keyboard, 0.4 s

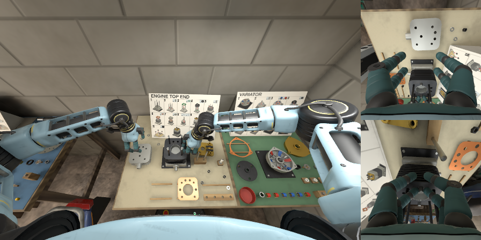R 36 582 273, -28 96 -1, 8 1 -100, 12, tips 19 -15 131, 19 13 130, -19 13 131, -19 -13 131. L -205 522 269, 0 100 -1, 1 1 100, 57, tips 19 37 131, 19 -37 131, -19 -37 131, -19 36 131. Base. Head 0 52. Camera 1526, 0 79 62, 100 0 0

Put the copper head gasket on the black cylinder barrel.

R> r12 z8 thumb 0 3 0 index 0 -3 1 ring 0 -1 0
